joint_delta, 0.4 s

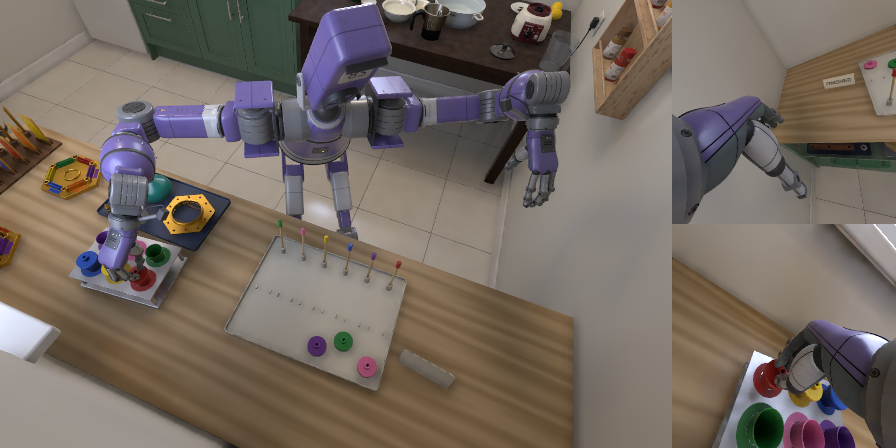R joints 134 101 -88 114 65 -74 49, 439 -517 122, 0 0 -100, 82 -57 0, 10, tips 14 33 124, 24 57 125, 6 59 124, -10 43 56. L joints 138 91 -56 107 93 -98 16, 412 440 300, 0 0 -100, -100 0 0, 96, tips 15 12 123, 21 -106 124, 4 -106 125, -13 -107 122. Torso joints 264. Base. Camera 904 -128 944, -55 13 -83, 15 99 5

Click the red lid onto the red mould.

R507459547508512430527527t501487500i500517500m500514501r500499505 L499500499499500501499500 B500500500
